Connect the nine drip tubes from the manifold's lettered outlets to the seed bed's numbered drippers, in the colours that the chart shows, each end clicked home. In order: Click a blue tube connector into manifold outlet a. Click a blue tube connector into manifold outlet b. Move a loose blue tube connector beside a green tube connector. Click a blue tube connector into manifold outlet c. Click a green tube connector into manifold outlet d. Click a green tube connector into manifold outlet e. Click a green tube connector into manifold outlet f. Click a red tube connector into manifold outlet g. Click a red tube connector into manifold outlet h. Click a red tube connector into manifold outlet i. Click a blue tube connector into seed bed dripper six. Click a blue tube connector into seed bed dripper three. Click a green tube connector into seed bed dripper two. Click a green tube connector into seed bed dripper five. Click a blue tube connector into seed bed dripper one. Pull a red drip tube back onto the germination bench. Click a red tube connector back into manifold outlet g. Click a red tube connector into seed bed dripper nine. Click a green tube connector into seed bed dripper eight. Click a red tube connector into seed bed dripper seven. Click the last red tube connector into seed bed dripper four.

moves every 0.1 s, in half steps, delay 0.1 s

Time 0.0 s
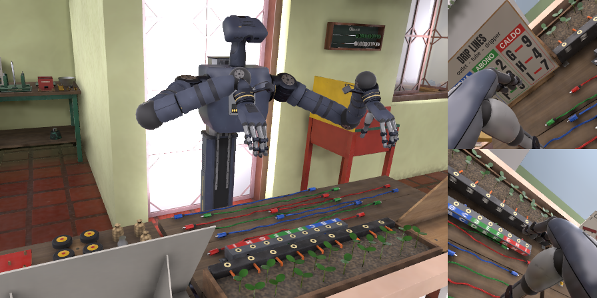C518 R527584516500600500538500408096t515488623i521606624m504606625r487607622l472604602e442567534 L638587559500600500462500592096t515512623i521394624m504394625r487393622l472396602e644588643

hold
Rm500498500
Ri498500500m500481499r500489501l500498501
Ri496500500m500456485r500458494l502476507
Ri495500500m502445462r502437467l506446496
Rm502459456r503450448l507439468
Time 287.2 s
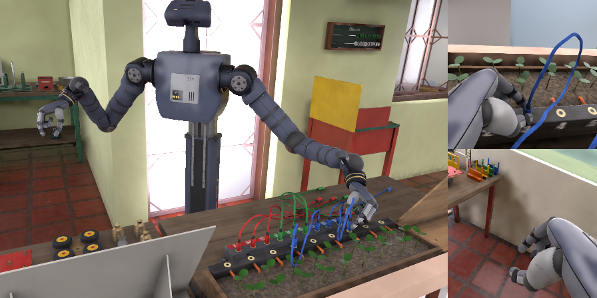C518 R341597570505592461416483448015t515525624i515568626m506543574r490540566l479539559e365610662 L597628478450572452440511579001t514466625i517444626m507455562r490457556l478458551e577604594

L502514491511502503500
L503510489509502504500
L502510491505500503500
hold
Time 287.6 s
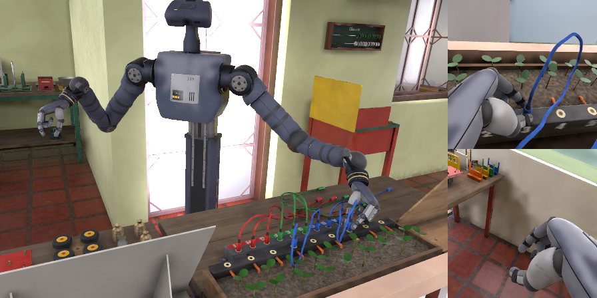C518 R341597570505592461416483448015t515525624i515568626m506543574r490540566l479539559e365610662 L597627478447573457441505580002t514466625i517445626m507455562r490457556l478458551e579602592

L501516498499500498500
L499520498497500497500
L499522498
hold
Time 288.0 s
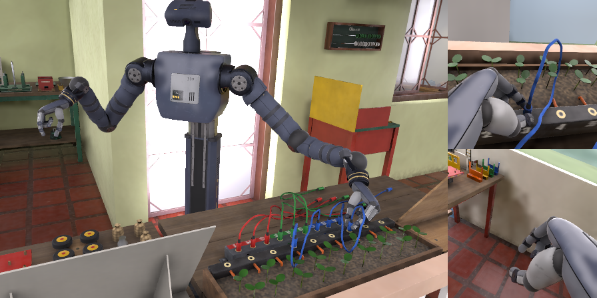C518 R341597570505592461416483448015t515525624i515568626m506543574r490540566l479539559e365610662 L597628478448573456441506580002t514466625i517444626m507455562r490457556l478458551e578602592

hold
hold
hold
hold
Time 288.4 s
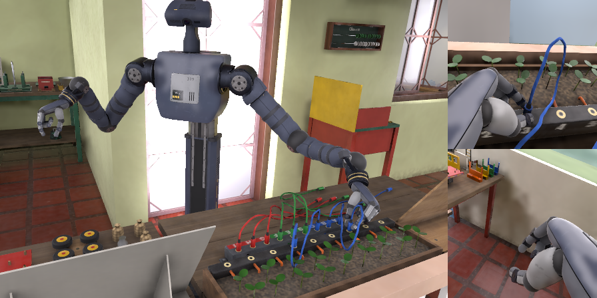C518 R341597570505592461416483448015t515525624i515568626m506543574r490540566l479539559e365610662 L597628478448573455441507580002t515466625i517444626m507455562r490457556l478458551e578602592

L499524498499500498500
L499528498497500497500
L499532498499500496500
L499530498499500496500
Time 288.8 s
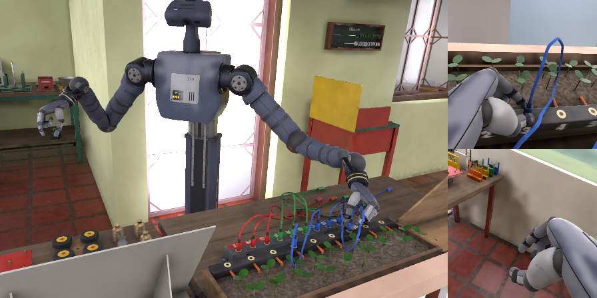C518 R341597570505592461416483448015t515525624i515568626m506543574r490540566l479539559e365610662 L597628478449573454441509580002t516466625i517444626m507455562r490457556l478458551e577603592

L499528498
hold
hold
hold
L500518494507500502500
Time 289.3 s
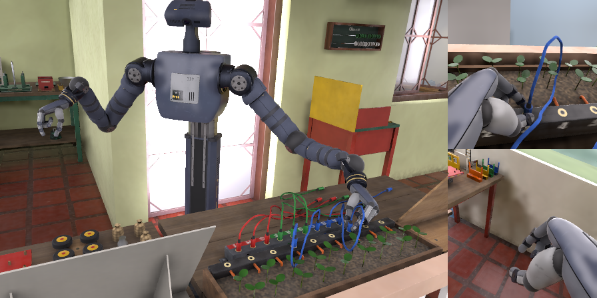C518 R341597570505592461416483448015t515525624i515568626m506543574r490540566l479539559e365610662 L597629478450573453441511580002t516466625i517445626m507455562r490457556l478458551e577604593

L502508491512500505500t502472489i504527487
L502504491510500506500t501490497i501510497
L502500491505500505500t501500500i500499500
L500500494t501501500i500497500
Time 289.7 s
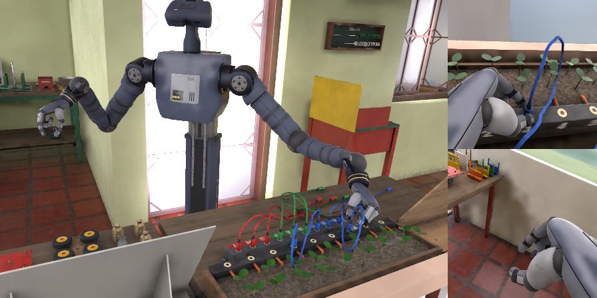C518 R341597570505592461416483448015t515525624i515568626m506543574r490540566l479539559e365610662 L597629477448574457441505580003t515468625i517445626m507455562r490457556l478458551e578602592

Lt501501499i500495500
Lt501501499i499495500
Lt500507499i498489500m500501505r500500503l500501504
Lt500506499m500501504r500501504l500501503
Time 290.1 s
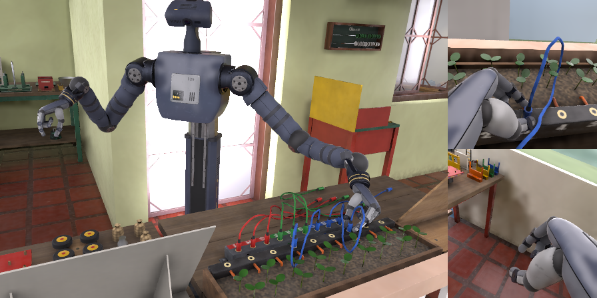C518 R341597569505592461416483448015t515525624i515568626m506543574r490540566l479539559e365610662 L597629477447573458441504580009t515472625i517441626m507455562r490457556l478458551e578601591

Lt500504499m500501507r500502507l501502505
Lt500499500m499500504r500501504l500500503
Lt500497500m499499504r499499503l500500503
Lm500500502r500500502l500500503
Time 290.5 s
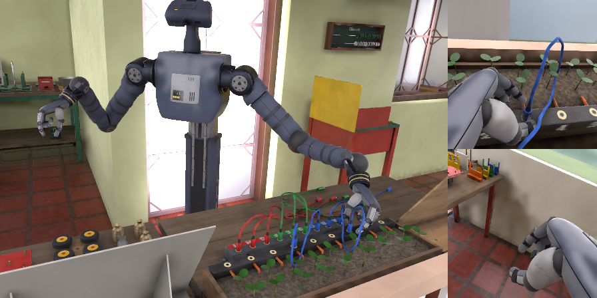C518 R341597569505592461416483448015t515525624i515568626m506543574r490540566l479539559e365610662 L597629477447573457441504580018t515477624i515432626m507456569r490459562l479460556e578601591

Li500501499m500500502r500500502l500500502
Lm500500502
Lm500500502r500501501l501500501
L501498502m500500502r500501501
L506488507r500501501
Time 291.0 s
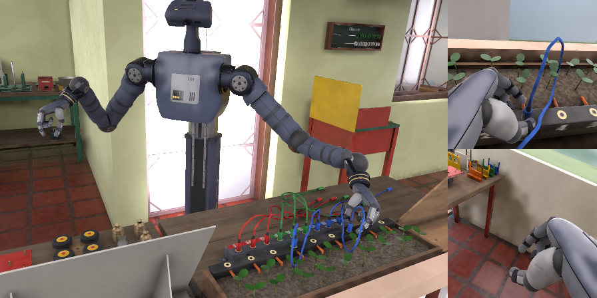C518 R341597569505592461416483448015t515525624i515568626m506543574r490540566l479539559e365610662 L597629477447573457441504580016t516475624i515432625m506456573r490459565l479460559e578601591

L514474513502500499500m500500501l500501501
L522458527506500492500
L528446542510500483500e534466536
L530444560514502476500
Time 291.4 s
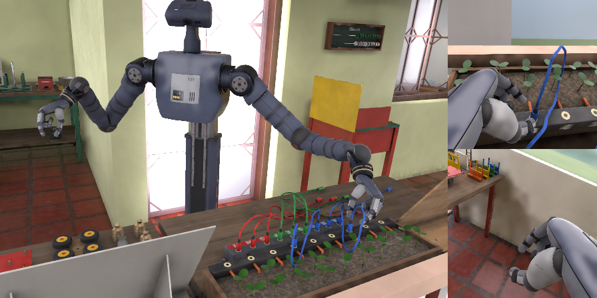C518 R341597569505592461416483448015t515525624i515568626m506543574r490540566l479539559e365610662 L601622481450577460441504580015t515475624i515432625m506456574r490460566l479461560e581599593

L528446573517502471500
L522454583519502470500
L516464591519502470500
L511478596518502468500
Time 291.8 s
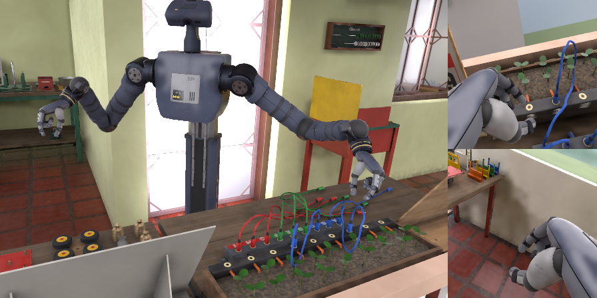C518 R341597569505592461416483448015t515525624i515568626m506543574r490540566l479539559e365610662 L607611498468590471443507582015t515475624i515432625m506456574r490460566l479461560e588592605

L507488597518502468500
L503496598519502470500
L499502599519502470500
L496510600521502470500e482492579
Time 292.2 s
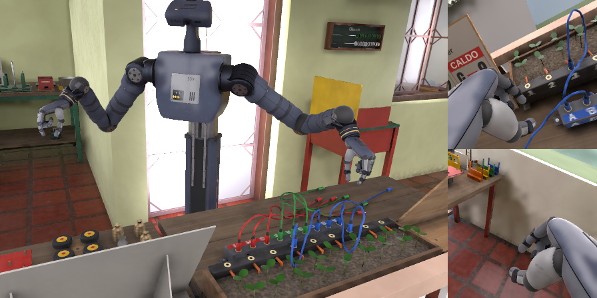C518 R341597569505592461416483448015t515525624i515568626m506543574r490540566l479539559e365610662 L609609520491598483445509583015t515475624i515432625m506456574r490460566l479461560e587591621

L493516599521502470500e476490583
L491522598518502468500e458510577
L491528598518502468500e442530569
L488534594521502470500e428540563
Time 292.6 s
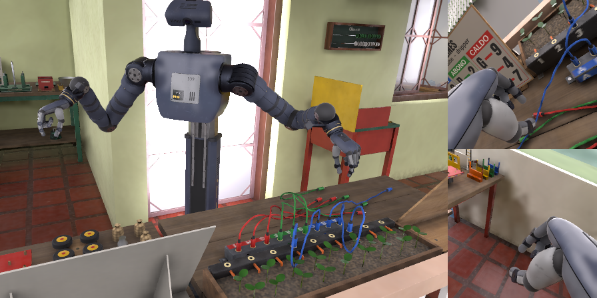C518 R341597570505592461416483448015t515525624i515568626m506543574r490540566l479539559e365610662 L609613543515599497448511585015t515475624i515432625m506456574r490460566l479461560e580591639

L485538591521502470500e424526566
L484544589519500470500e432494580
L484550589519500470500e433480582
L483558583519502470500e421490570
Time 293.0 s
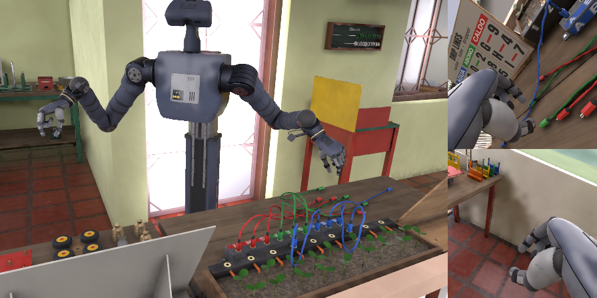C518 R341597569505592461416483448015t515525624i515568626m506543574r490540566l479539559e365610662 L607621564538592511451510587015t515475624i515432625m506456574r490460566l479461560e565596654

L481562575518502468500e410502557
L483560560518502468500e412514536
L485554543519502470500e424520518
L488544526516500475500e454514506
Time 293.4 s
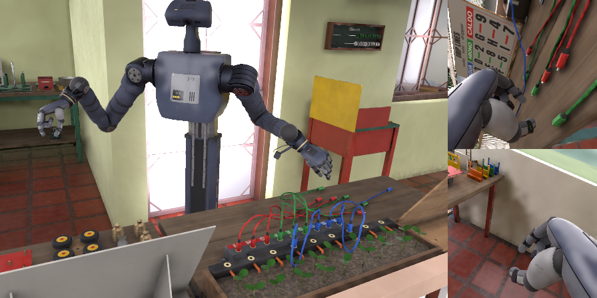C518 R341597570505592461416483448015t515525624i515568626m506543574r490540566l479539559e365610662 L603633579559578522455508589015t515475624i515432625m506456574r490460566l479461560e546595667

L493532512511500480500e482504503
L497518505507500488500e497500503
hold
L501500502500500500500
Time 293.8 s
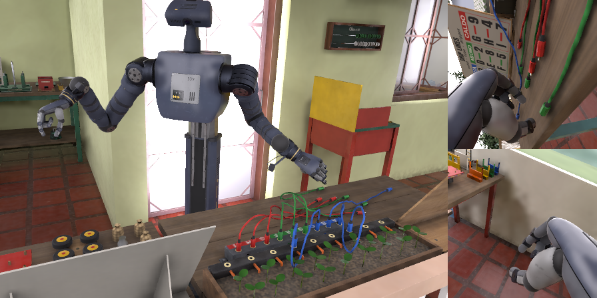C518 R341597569505592461416483448015t515525624i515568626m506543574r490540566l479539559e365610662 L602639582568568528456508590015t515474624i515432625m506456574r490460566l479461560e540597668

hold
hold
L500514500
L500530500500498500500e503504495
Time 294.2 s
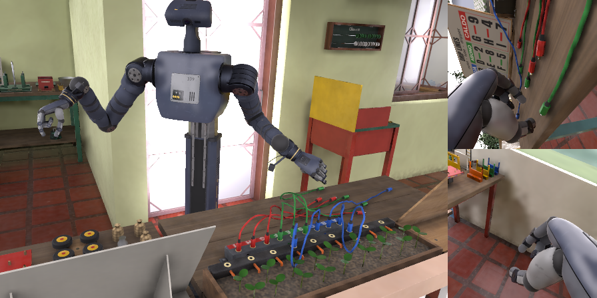C518 R341597569505592461416483448015t515525624i515568626m506543574r490540566l479539559e365610662 L602639582568568527456508590015t515474624i515432625m506456574r490460566l479461560e540597668

L500534500e516498498
L501530502e512498497
L500524500
L500518500
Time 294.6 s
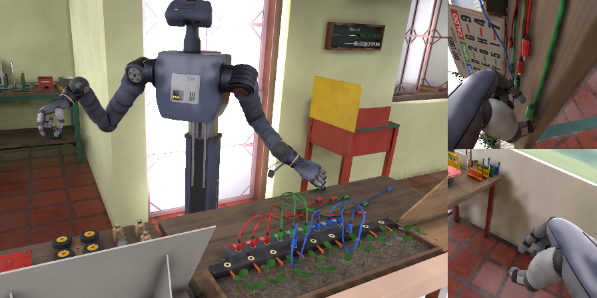C518 R341597569505592461416483448015t515525624i515568626m506543574r490540566l479539559e365610662 L602646582568568528455508589015t515475624i515432625m506456574r490460566l479461560e541597667

L500510500
hold
hold
Lt501497500i500503500
Lt501496500i500504500
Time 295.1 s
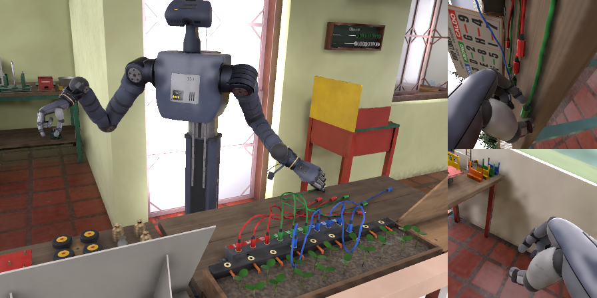C518 R341597569505592461416483448015t515525624i515568626m506543574r490540566l479539559e365610662 L602648582568568528455508589015t514474624i515432625m506456574r490460566l479461560e540598667

L500502500
Lt501496500i500504500
Lt501501500i500504500
Li500505500
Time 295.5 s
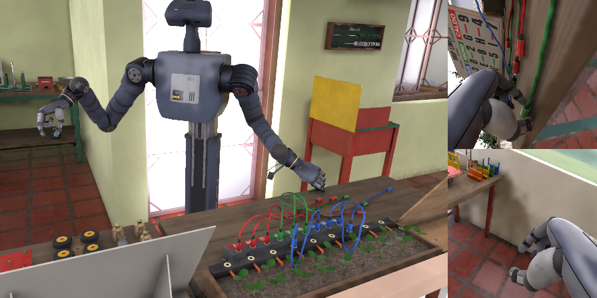C518 R341597570505592461416483448015t515525624i515568626m506543574r490540566l479539559e365610662 L602648582568568528455508589011t513472624i515435625m506456574r490460566l479461560e540598667

Li501506500
Li501506500
Li501507499
Li501508499
Li501508499
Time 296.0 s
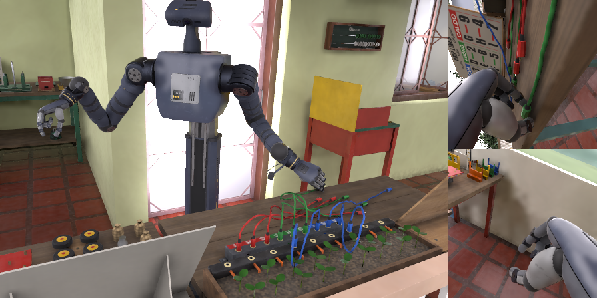C518 R341597569505592461416483448015t515525624i515568626m506543574r490540566l479539559e365610662 L602648582568568528456508589010t514473624i515439626m506456574r490460566l479461560e540598667

Li501508499
Lt501499500
Lt501494499i501509497l500500499
Lt502488498i502513495m500500497r500500497l501500497
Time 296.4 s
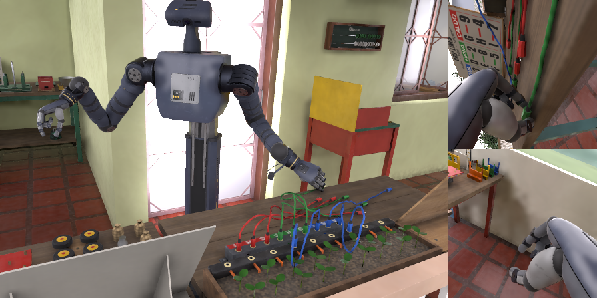C518 R341597569505592461416483448015t515525624i515568626m506543574r490540566l479539559e365610662 L602647582568568528456508589008t514473624i516443627m506456574r490460566l479461560e540598667

Lt502485497i503515494
Lm500500497r500500497l501499497
Lm500500497r500500497l501500497
Lm500500497l501500498
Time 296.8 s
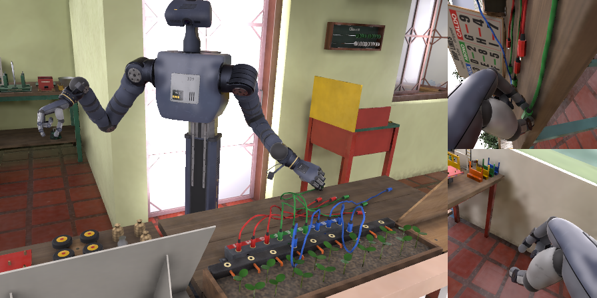C518 R341597570505592461416483448015t515525624i515568626m506543574r490540566l479539559e365610662 L602647582568568528455508589005t515471624i517447625m506456571r490460562l479461556e540598667

Lm500500497r500500497l500500498
hold
L500504500t501484495i502515494m500500497r500499497l500500498
L502490499496500509500t502483495i503516494m500500497l500499498
L506470498492498517500t502481494i503517493m500500497
L513446494489498520500m500499497r499499498l500499499
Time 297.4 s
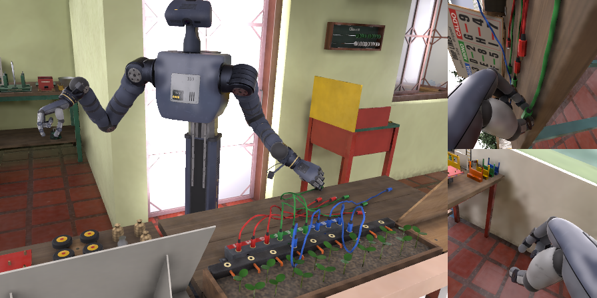C518 R341597569505592461416483448015t515525624i515568626m506543574r490540566l479539559e365610662 L602647582566570527455508589004t514471624i518447625m506456565r491459558l479460553e541597667

L516428490486500524500t504488497i496512495l500499499
L523416479484500527500t506494499i495508497r500499499
L531412469486498526500t508494499r500498499e565464489
L539416459486498526500i501509497m500500501e550502468
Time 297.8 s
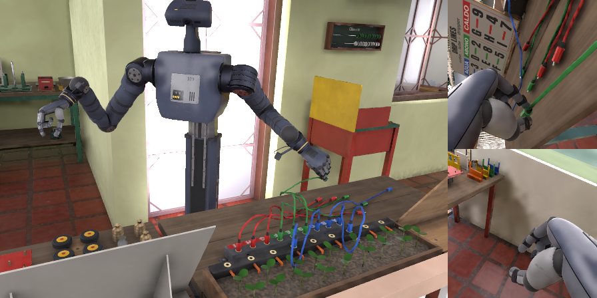C518 R341597570505592461416483448015t515525624i515568626m506543574r490540566l479539559e365610662 L605632580552583520453509588004t513470624i517447626m506455563r490459556l478459551e553587670

L543422453484498527500t502492498r500499500e543530451
L546428448484498527500t500490498e546546430
L549432444484498527500t500489497i502511496e549548412
L550436439484500527500t501487497i502513495m500500499e562522413
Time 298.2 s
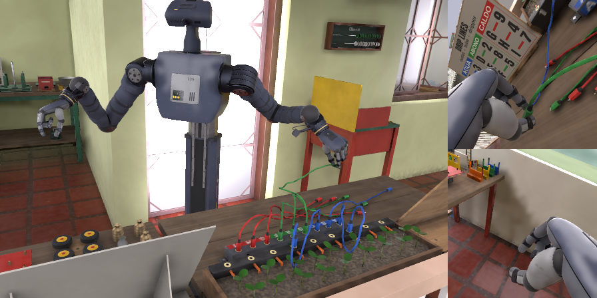C518 R341597570505592461416483448015t515525624i515568626m506543574r490540566l479539559e365610662 L614615569534593511450508586005t517471625i517447626m506455563r490457556l478459551e564591659

L551442435486500526500t501485496i502515494
L550448431486498524500t501487496i501513495
L548450429484496525500t501492498i501508497
L547454426484498525500
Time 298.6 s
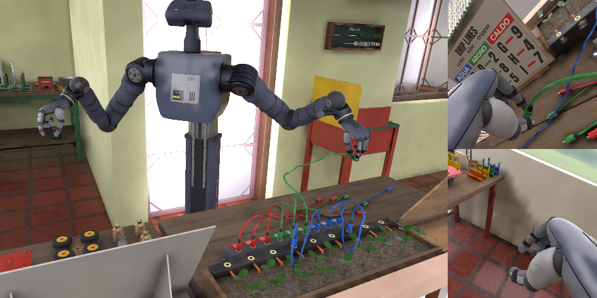C518 R341597569505592461416483448015t515525624i515568626m506543574r490540566l479539559e365610662 L625602555514599500448508585005t515471625i516447626m506455563r490457556l478459551e579592641

L543458420484498525500m500500501
L536460418484498525500t501490498i501509497
L529464414484498525500t501489497i501511496
L514470412484496525500t501487496i502513495
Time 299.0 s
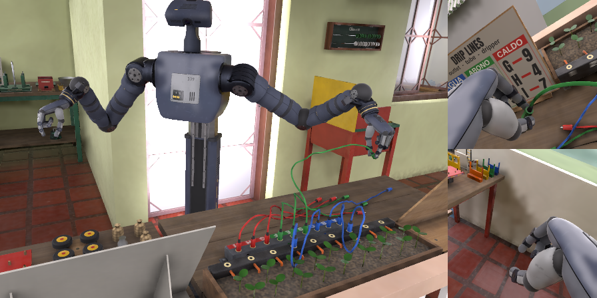C518 R341597569505592461416483448015t515525624i515568626m506543574r490540566l479539559e365610662 L633593537494599488445507583005t515471625i517447626m506455563r490457556l478459551e590586623

L497476410486496524500t502485496i503515494m500500499
L475486414485496523500t502484495i503516493
L454496421483496523500t502482494i503518492e501498467
L438506431482494525500e495512481
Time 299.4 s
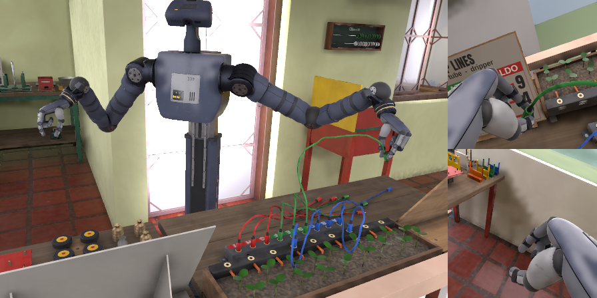C518 R341597569505592461416483448015t515525624i515568626m506543574r490540566l479539559e365610662 L632587516475594477442505581004t515470624i517447626m506455563r490457556l478459551e594581608

L432518439484494525500t503482495i503517493e488524487
L433534441484492525500e483534490
L441548441484490525500e477538492
L457566445483486523500e473544493
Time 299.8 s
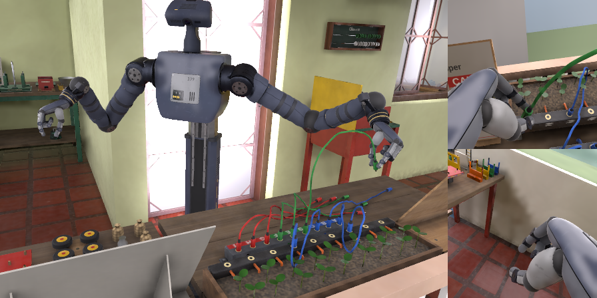C518 R341597570505592461416483448015t515525624i515568626m506543574r490540566l479539559e365610662 L617591502460584465437503578004t514470624i516447626m507455562r490457556l478459551e592585604

L473580451484482519500
L485590460489478513500
L494590469492474510500
L498582478495470505500
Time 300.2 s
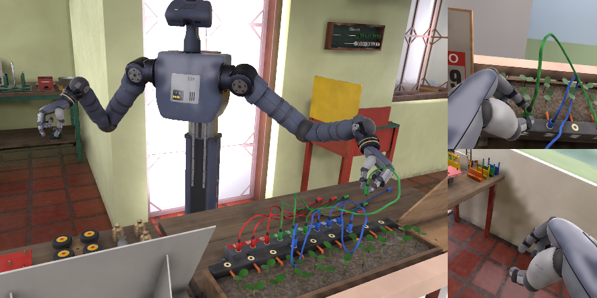C518 R341597569505592461416483448015t515525624i515568626m506543574r490540566l479539559e365610662 L610607490454574451428501569004t515470624i516447626m507455562r490457556l478459551e586595602

L500568485496470501500
L500548492498474501500
L499532496500478500500t502488497i502513495l500499499
L499516498t502493498i502509497
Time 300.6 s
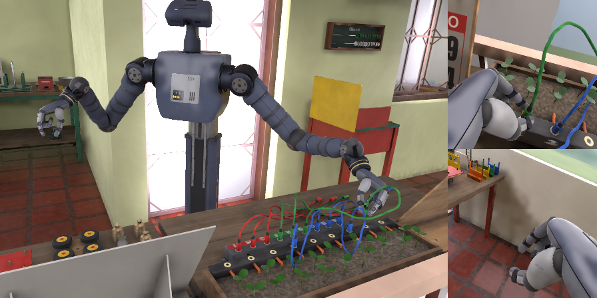C518 R341597569505592461416483448015t515525624i515568626m506543574r490540566l479539559e365610662 L610621486463571440415500552004t515470624i516447626m507455562r490457556l478459551e578604601

hold
Li501509497m500500501l500500501
Lt501491498
L501500502
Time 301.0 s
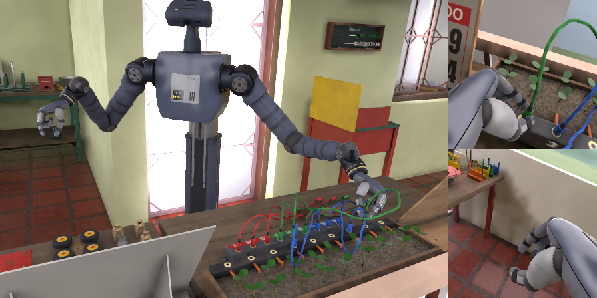C518 R341597569505592461416483448015t515525624i515568626m506543574r490540566l479539559e365610662 L610624485466571438412500548005t515471624i517447626m507455563r490457556l478458551e576606601

hold
hold
L504504501495500503500
L506506500491500504500
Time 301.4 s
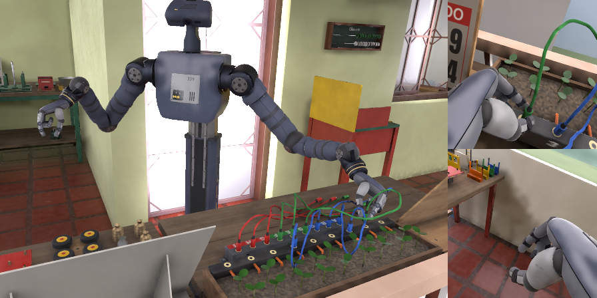C518 R341597569505592461416483448015t515525624i515568626m506543574r490540566l479539559e365610662 L611624485466571438412500548005t515471624i516447626m506455563r490457556l478458552e576606601

L508506500491500504500
L509506502491500504500
L505508503
L500510500
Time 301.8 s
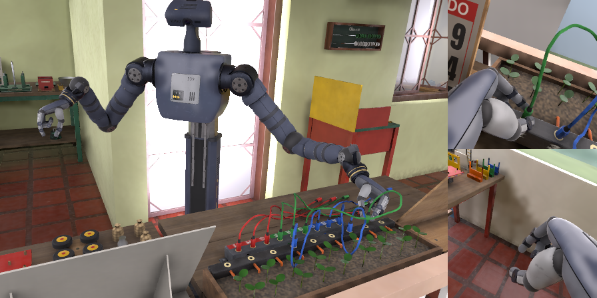C518 R341597569505592461416483448015t515525624i515568626m506543574r490540566l479539559e365610662 L612625485463565433412500548005t515471624i516447626m506455563r490457556l478458552e575607602

L500510500
L500510500498500499500
Lt500491498
Lt500489497i502511496
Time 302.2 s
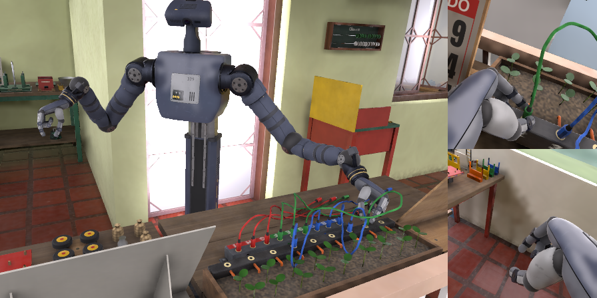C518 R341597570505592461416483448015t515525624i515568626m506543574r490540566l479539559e365610662 L612626485464564432412501548005t516471624i516447626m506455563r490457556l478458552e574607602

Lt500487497i503513495
Lt500485496i503515494m500500499l501500499
L498506501t500481494i503519492l501500500
L498510501503500497500t502470488i504529484m500500501
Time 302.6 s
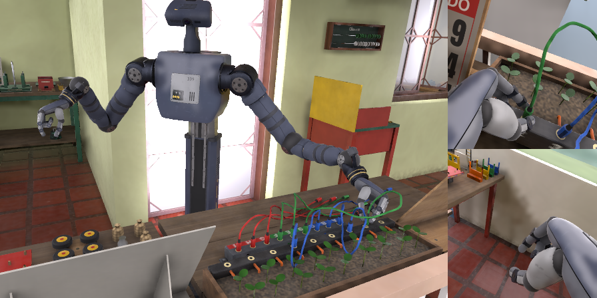C518 R341597570505592461416483448015t515525624i515568626m506543574r490540566l479539559e365610662 L612627485464564432412501548005t516471624i518447626m507455563r490457556l478458551e574607602

L496514501502500493500t503467485i506532481m500500501
L496520501504500491500t503466485i507533481
L496524501504500491500m500500499
L498524501t503467486
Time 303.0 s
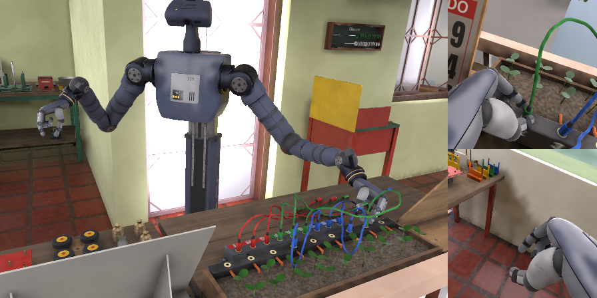C518 R341597570505592461416483448015t515525624i515568626m506543574r490540566l479539559e365610662 L612627485468566433412506548003t515469624i517448626m506455564r490457556l478458551e573608602

hold
hold
L500524500504500499500
L500528500503500497500
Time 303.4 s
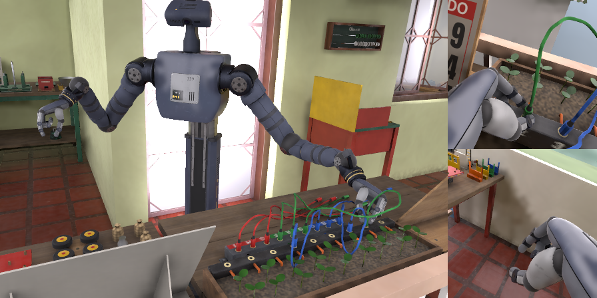C518 R341597570505592461416483448015t515525624i515568626m506543574r490540566l479539559e365610662 L612628485469566432412507548003t516469624i517447626m507455563r490457556l478458551e573608602

L498532501501500496500
L498532501501500496500
L499528502
Lt500468486i507534481l500500499
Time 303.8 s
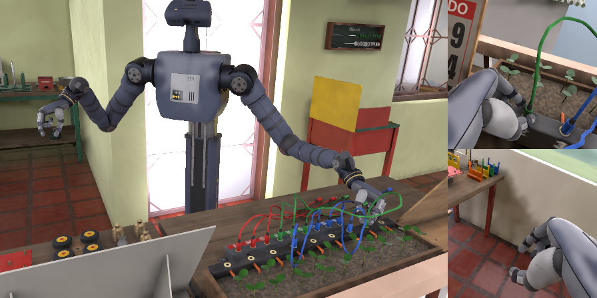C518 R341597570505592461416483448015t515525624i515568626m506543574r490540566l479539559e365610662 L612629485471566431413511548003t517469624i517447626m507455563r490457556l478458551e572609603

hold
hold
L500518500507500504500
L500508500509500510500t499476491i505527487
